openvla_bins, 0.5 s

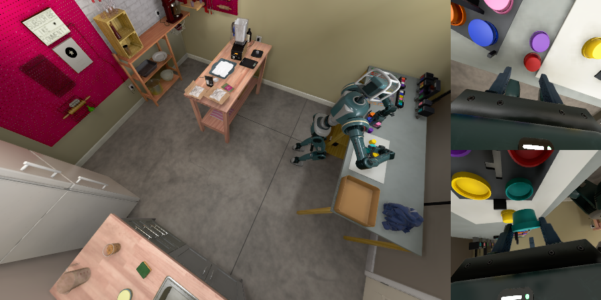R 1440 -31 1466, 22 -37 90, -97 -17 17, 54. L 1521 -291 1565, 3 41 91, -36 86 -38, 59. Base. Camera 1476, -4 -42 -91

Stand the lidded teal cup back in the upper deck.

124 154 125 149 130 136 103 125 150 145 129 129 131 136 128 128 128
